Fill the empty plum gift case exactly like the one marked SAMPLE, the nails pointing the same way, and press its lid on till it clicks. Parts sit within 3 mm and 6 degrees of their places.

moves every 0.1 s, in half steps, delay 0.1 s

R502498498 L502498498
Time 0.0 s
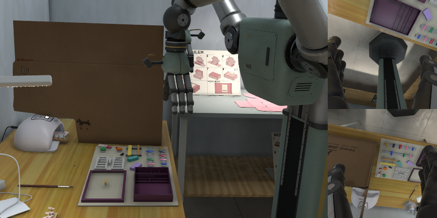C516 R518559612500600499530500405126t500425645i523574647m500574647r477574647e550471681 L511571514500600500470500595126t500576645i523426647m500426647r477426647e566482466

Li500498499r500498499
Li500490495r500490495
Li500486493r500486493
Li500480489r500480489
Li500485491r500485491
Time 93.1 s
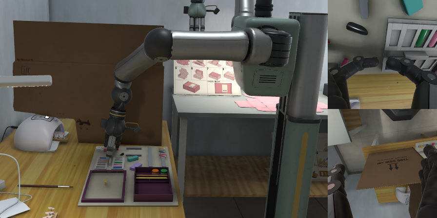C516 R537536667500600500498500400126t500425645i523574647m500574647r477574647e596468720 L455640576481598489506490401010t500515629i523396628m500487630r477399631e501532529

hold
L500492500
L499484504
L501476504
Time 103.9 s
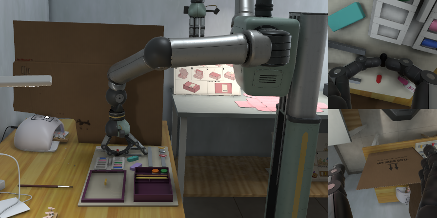C516 R537536667500600500498500400126t500425645i523574647m500574647r477574647e596468720 L462643585503600502403503476005t500513628i523401632m500490631r477403634e501538532

hold
Li500503503
L504502499i500504503
L504496499i500505503
L504488499
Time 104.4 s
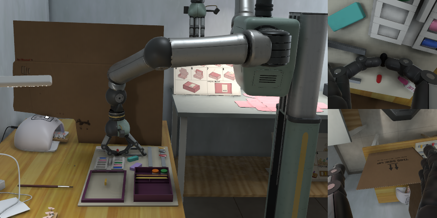C516 R537536667500600500498500400126t500425645i523574647m500574647r477574647e596468720 L462643585503600502403503477005t500513629i523405635m500491631r477405636e501538532

L502480498
L502476498500502502500
L498474491500514502500e498474500
L494474482500530500500
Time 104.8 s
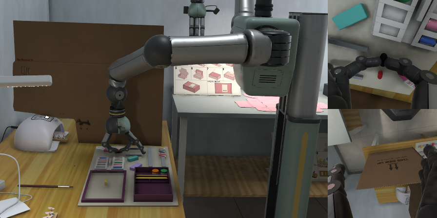C516 R537536667500600500498500400126t500425645i523574647m500574647r477574647e596467720 L463639585502600502402503478004t500513629i523409637m500491631r477407637e501534530

L490482471500548500500
L486492462500564500500
L484496455500576500500
L482496453500580500500
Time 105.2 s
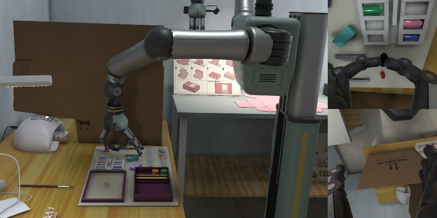C516 R537536667500600500498500400126t500425645i523574647m500574647r477574647e595467720 L460636579503600500402503519004t500512629i523409637m500491631r477407637e501529528

L482496453500582500500
L480496452500586502500
L480498452500586502500e504492484
L482502453500584500500e504504482
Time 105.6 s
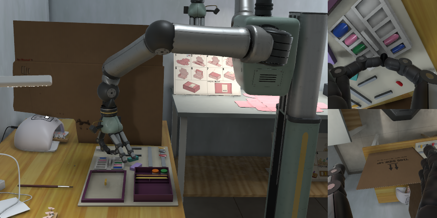C516 R537536667500600500498500400126t500425645i523574647m500574647r477574647e595467720 L455636568501600498432502573004t500512629i523409637m500491631r477407637e502525526

L484504455500578500500e504504484
L485502460500570502500e504506484
L489500469500556502500e503506486
L495502478500540500500e501512486
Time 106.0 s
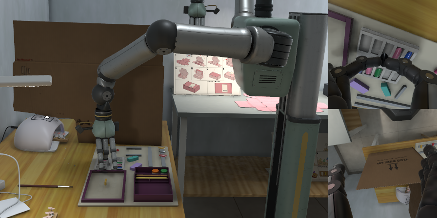C516 R537536667500600500498500400126t500425645i523574647m500574647r477574647e596468720 L451637559499600497481503598003t500512629i523409637m500491631r477407637e503526522

L496498489500520500500
L499500496500506500500
L502500500
hold
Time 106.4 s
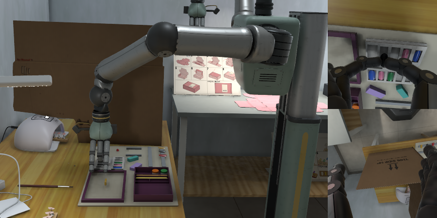C516 R537536667500600500498500400126t500425645i523574647m500574647r477574647e595467721 L451637557499600497494503600003t500512629i523409637m500491631r477407637e503527521

hold
hold
L502506498
L504512499498500500500
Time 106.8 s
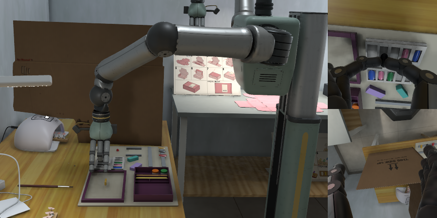C516 R537536667500600500498500400126t500425645i523574647m500574647r477574647e595467721 L451637557499600497494503600003t500512629i523409637m500491631r477407637e503527521

L504516499
L502514498
L502510498
L502506498
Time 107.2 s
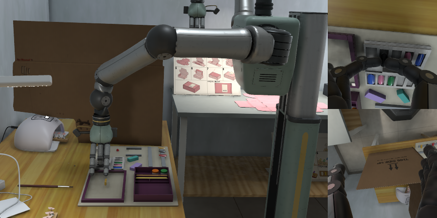C516 R537536667500600500498500400126t500425645i523574647m500574647r477574647e595467721 L451640557500600496494504600003t500512629i523409637m500491631r477407637e503529522

L502504498
hold
hold
Lm500501499r500499500
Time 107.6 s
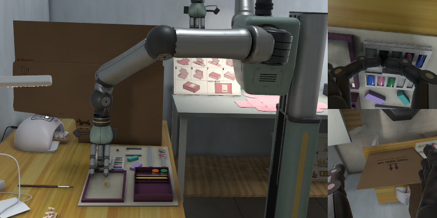C516 R537536667500600500498500400126t500425645i523574647m500574647r477574647e595467721 L451641557499600496494504600003t500512629i523408637m500491631r477406637e503529523

Lt500501500m500500501
Lm500499500
Lr500498499
Lt500502500m500498500r500496497
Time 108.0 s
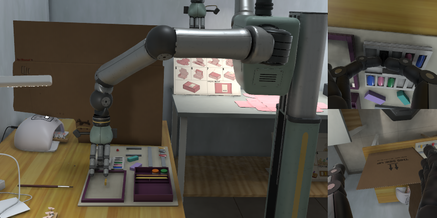C516 R537536667500600500498500400126t500425645i523574647m500574647r477574647e595467721 L451641557499600496494504600004t500513629i523408637m500491631r477405636e503529523

Lt500502500m500498500r500497498
Lt500503500m500497500r500503502
hold
Lt500501500
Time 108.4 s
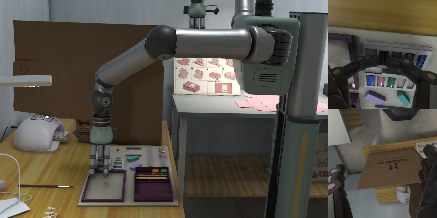C516 R537536667500600500498500400126t500425645i523574647m500574647r477574647e595467721 L451641557499600496494504600010t500516629i523408636m500488631r477405636e503529523

hold
L502496498
L502488498r500502502
L502480498r500504503
L502474498i500497498m500498500r500499499
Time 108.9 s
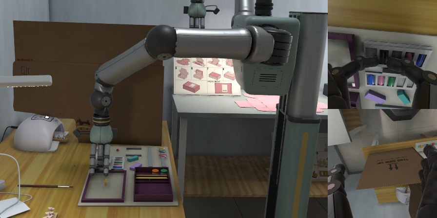C516 R537536667500600500498500400126t500425645i523574647m500574647r477574647e595467721 L451639557499600496494504600010t500516629i523408637m500488631r477406636e503528522

L502478500i500494496m500499500r500494495
L502488500i500494496r500491493
Li500494496r500492494
Li500495497
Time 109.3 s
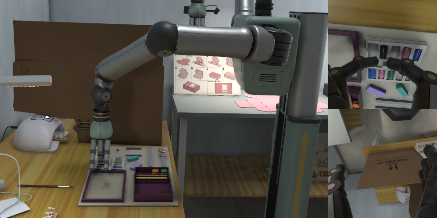C516 R537536667500600500498500400126t500425645i523574647m500574647r477574647e595467721 L451636557499600496494504600011t500516629i523403633m500487631r477401632e503526521

Li500495496m500500499r500498498
L500498508500504500500t500503500m500497499
L497496524500510500500r500498498
L494496546500516500500m500497500r500497497
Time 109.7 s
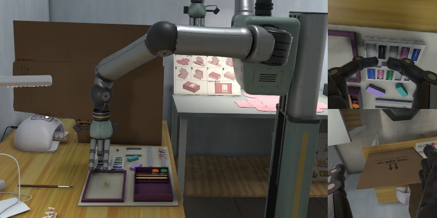C516 R537536667500600500498500400126t500425645i523574647m500574647r477574647e595467721 L450636559500600496497504600014t500517629i523398629m500485630r477400631e503526523

L491498568500524500500t500501500
L489498584500530502500
L485496593502532502500
L487496595502534500500
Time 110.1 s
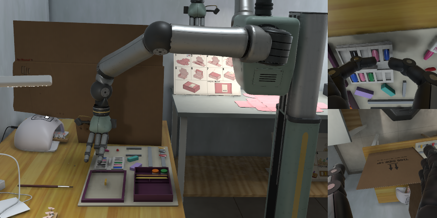C516 R537536667500600500498500400126t500425645i523574647m500574647r477574647e595467721 L447636577498600497518504598017t500518629i523397629m500484630r477400631e500527538

L486498589500532500500
L489498573500526500500
L494498554500520500500
L497498532502512502500
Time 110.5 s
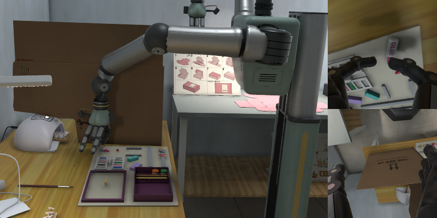C516 R537536667500600500498500400126t500425645i523574647m500574647r477574647e595467721 L445635593498600497538504593017t500518629i523397629m500484630r477400631e501530555

L500498510502504502500
hold
hold
L500498498500500500500
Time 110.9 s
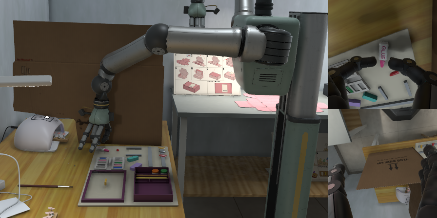C516 R537536667500600500498500400126t500425645i523574647m500574647r477574647e595467720 L444636595497600497539503592017t500518629i523397629m500484630r477400631e501530556

hold
hold
L505506497
L505516497500498498500
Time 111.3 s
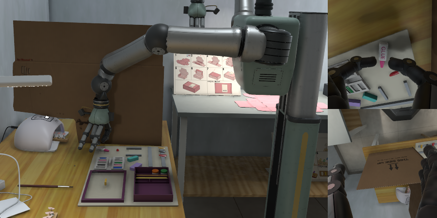C516 R537536667500600499498499400126t500425645i523574647m500574647r477574647e595467721 L444636595498600497540504592017t500518629i523397629m500484630r477400631e501530556

L503522497
L502520498
L502514500
L502508498
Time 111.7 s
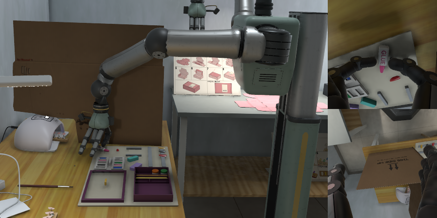C516 R537536667500600500498500400126t500425645i523574647m500574647r477574647e595467721 L444640595499600497539503592017t500518629i523397629m500484630r477400631e501534558

hold
L502500498
hold
Lt500496500m500503500r500498498
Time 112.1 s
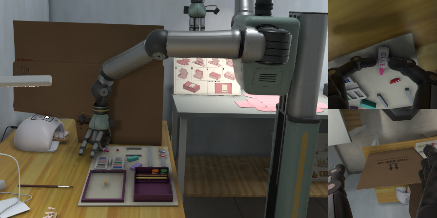C516 R537536667500600500498500400126t500425645i523574647m500574647r477574647e595467721 L444641595499600497539503592017t500518629i523397629m500484630r477400631e501534558

Lt500494500m500505500
hold
L503498497t500499500m500502500
Lt500500499i500502502m500503498r500498498
Li500505504r500501500
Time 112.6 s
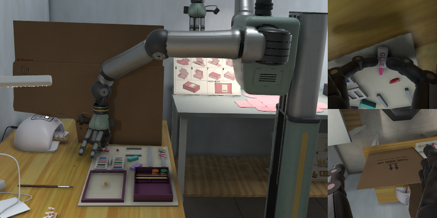C516 R537536667500600500498500400126t500425645i523574647m500574647r477574647e595467721 L444641595499600497539503592011t500515629i523398629m500486631r477401632e501534558

Lt500498498i500506505m500504498r500502501
Lt500498499i500506505r500501501
Li500506504m500503499r500499499
Li500506504r500498499
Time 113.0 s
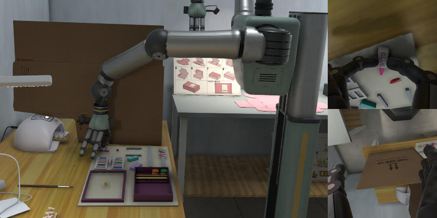C516 R537536667500600500498500400126t500425645i523574647m500574647r477574647e595467721 L444641595499600497539503592011t500515629i523404635m500487630r477404635e501534558

hold
hold
hold
L503500497
hold
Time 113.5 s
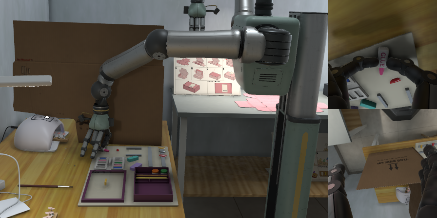C516 R537536667500600500498500400126t500425645i523574647m500574647r477574647e595467721 L444641595499600497539503592010t500515629i523408637m500487630r477405636e501534558

hold
L502492498
L503484497500498500500
L509476490500486502500
L519472480500472502500
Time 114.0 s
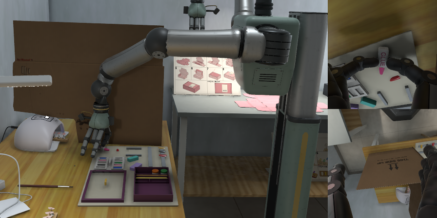C516 R537536667500600500498500400126t500425645i523574647m500574647r477574647e595467721 L445638594498600497535503594010t500515629i523408637m500487630r477406636e501532556

L530480466500452500500
L538490457500436498500
L544496451500426498500
L547496447498420500500
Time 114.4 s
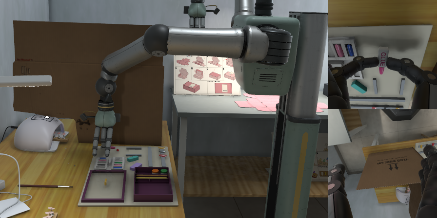C516 R537536667500600499498499400126t500425645i523574647m500574647r477574647e595467721 L452636586500600497491503600010t500515629i523408637m500487630r477406636e500530541

L549496446498418500500
L549496448500418498500
L549496448500418498500
Re497500497 L547496445500416500500e516500430
